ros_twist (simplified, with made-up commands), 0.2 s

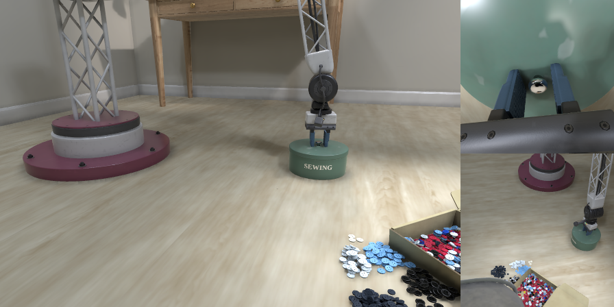R 862 110 101, 0 0 -100, -97 -24 0, 34. Camera 964 -983 419, -35 88 -32, 93 36 -2

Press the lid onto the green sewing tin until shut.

twist: {linear: {x: 0.003, y: 0.001, z: 0.050}, angular: {x: 0.00, y: 0.00, z: 0.00}}
gripper: {position: 0.034}
